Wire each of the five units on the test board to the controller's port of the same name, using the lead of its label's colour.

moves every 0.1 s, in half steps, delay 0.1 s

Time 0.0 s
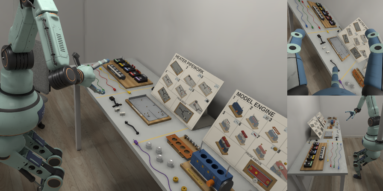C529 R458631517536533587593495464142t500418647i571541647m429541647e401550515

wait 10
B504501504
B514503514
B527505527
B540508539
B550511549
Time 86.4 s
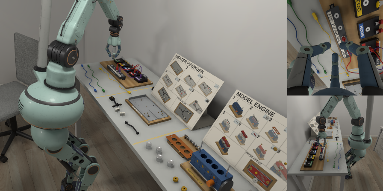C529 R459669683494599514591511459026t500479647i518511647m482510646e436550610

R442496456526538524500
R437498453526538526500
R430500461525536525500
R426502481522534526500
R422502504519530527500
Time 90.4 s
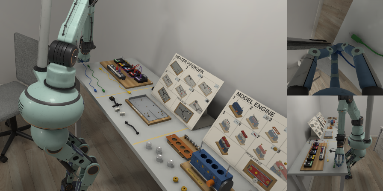C529 R404692706474572564527569433002t500496644i511504646m488505646e426565636

hold
R503494499
R518458492499500497500
R535420483500498496500t500508495i477492486
R549408475499498493500
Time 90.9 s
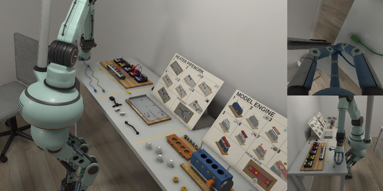C529 R406685705474572564528569433002t500496644i511504646m488505646e426562632

R560414472499498490500
R570426470496496486500
R577438465495496484500t500508496m523493486
R585448463495496481500
R589456461494494478500
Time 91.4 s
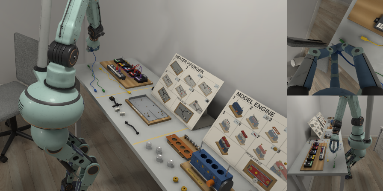C529 R428663695483577561540562433002t500497644i511504646m489505646e429545605

R593462461491492474500t500507496i476493485
R592468463491492472500
R595470466489492471500
R597470470485490469500
R598472477482488467500
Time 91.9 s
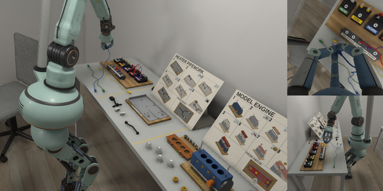C529 R455653685499584554559543432002t500497644i510505646m488505646e429541593

R602474486479486463500
R604478499475486463500
R604482515472486461500
R599490536469484462500t500506497i476493485m524493486
R586502551464484461500
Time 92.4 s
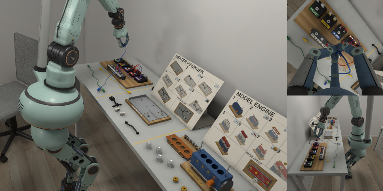C529 R483647686523591535577504436002t500497644i510505646m488505646e433544599

R551534556459484463500
R515566555456484464500t500505497m524493485
R498584540455484465500
R491590525455484470500
R490592513451486472500
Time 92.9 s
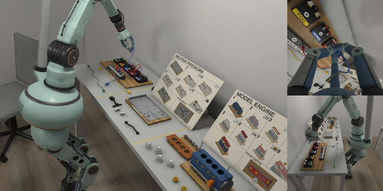C529 R490661696547588506580461453003t500496644i510505646m488505646e437556620

R492586509454488476500
R492582509466490483500t500504498
R493574505480494491500
R497546501490498497500i475493484m525494484
R498516499
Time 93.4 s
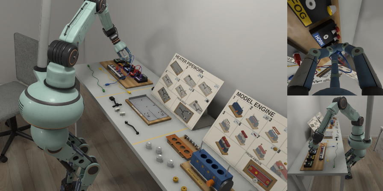C529 R489683698560578484575438477003t500496645i510505646m489505646e437578643

hold
hold
Rt500503498
Ri475494484
R500502500
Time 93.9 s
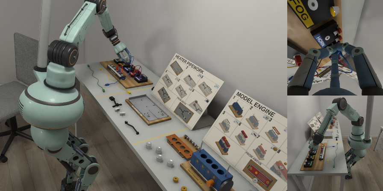C529 R489683697560578484575438477003t500496645i510505646m489505646e437578643

R498514503498500499500
R496524507t500503499
R497522505
R497516501
R500510500
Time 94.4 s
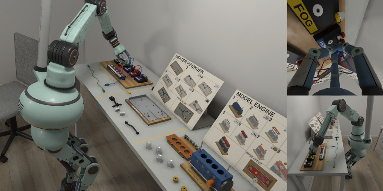C529 R488688698561578483574437477003t500496645i510505646m489505646e437581645

R500510500
R500510500
R500510500m526494484
R500508500
Ri474494484
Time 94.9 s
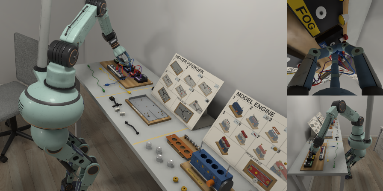C529 R488690698561578483574437477003t500496645i510505646m489506646e437583646

R500502500
Ri474494483
Rm526493483
R500504500i473494482
R500508500
R500510500
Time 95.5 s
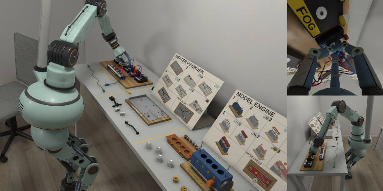C529 R488690698561578483574437477003t500496645i510505646m489506646e437583646

R500508500i480492488m521494488
R500502500t500501500i492498497m508498497
R502500501t500499500i501501500m499500500
R502500501t500496500i502502500m498502500
Rt500494500i504502499m496502499
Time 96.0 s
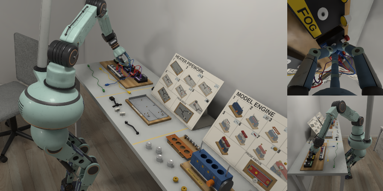C529 R488691698561578483574437477006t500496645i512506647m487507647e437583646

Rt500487501i506504499m494504499
Ri505504500m493505500
Rt500493501i505504501m498502501
R500498500t500497501i505504502m502499501
R503490499501500507500t500500501i500501500m502499499
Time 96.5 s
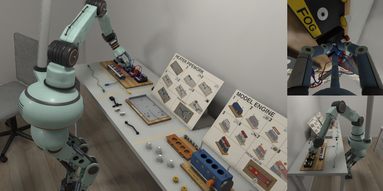C529 R488691698561578483574437477021t500483645i515508645m480511646e437583646

R506482497505500516500t500507497i491496496m509495495
R510478494509500533500t500499500i500500501m501500500
R510476494511502545500
R511478497514502552500t500495502
R511482497515500555500t500503501i498499501m502499501
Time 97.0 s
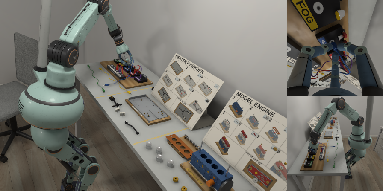C529 R489686697537592489588461473020t500482646i515509646m484509646e444576637

R510488499515500555500
R507496499515500547500t500505500i496498500m503498500
R504500500508500530500t500505500i495497500m504497500
R502500501503500511500t500505500
Rt500505500i495497500m504498500
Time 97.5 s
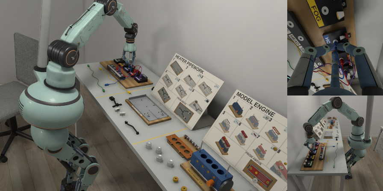C529 R491684697500600500596500471009t500488647i511506647m488507647e453576633

Rt500505500i495497500m504498500
Rt500505500i495497500m504498500
R501502498t500505500i495497500m501500500
R500508500t500506500i498499499
R500514500t500503499i495497498m503499499
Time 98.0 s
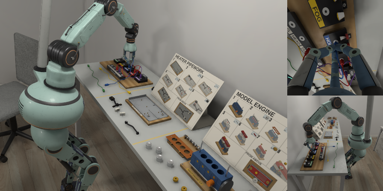C529 R490684697500600500596500471001t500494648i507504649m490505647e453577633

R500518500t500507495i489493493m511494495
R498520499t500508495i487492493m513493494
R498522499t500509495i486493492m513493493
R499524497i486493492m514493492
R499522497t500510494i485493491m515492491
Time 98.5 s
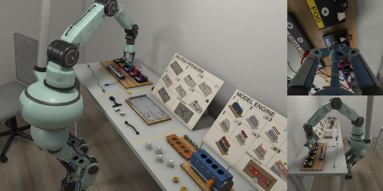C529 R490687698501600500596499471000t500496647i506501647m490504647e453578634

R499526497t500511494i484493490m516492491
Rt500512493i483492489m517491490
R500526500t500513493i482492489m518491490
Rt500514492i481491488m519490489
Ri480491487m520490488
Rt500515491i479490486m521489487
R501524498t500516490i478490485m522489486
R501514498t500517489i477489484m523488485
R500504500
